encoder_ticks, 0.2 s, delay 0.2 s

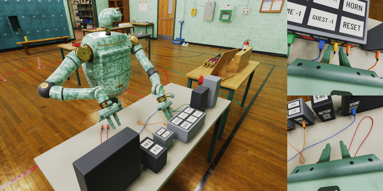R joints 29 66 -46 124 53 -77 78, 456 -317 141, 56 0 -83, 0 -100 0, 30. L joints 49 5 -56 71 35 -83 75, 604 32 77, 57 -3 -82, -4 -100 2, 24. Torso joints 355. Base. Camera 1093 -793 754, -58 66 -47, 75 66 -1
2375,2799,1525,3464,2656,1176,2939,30,2602,2105,1410,2851,2446,1109,2896,24,355,0,0,2048

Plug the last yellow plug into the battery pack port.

2376,2800,1525,3465,2657,1176,2940,30,2574,2357,1378,3103,2659,1223,2563,30,354,0,0,2048
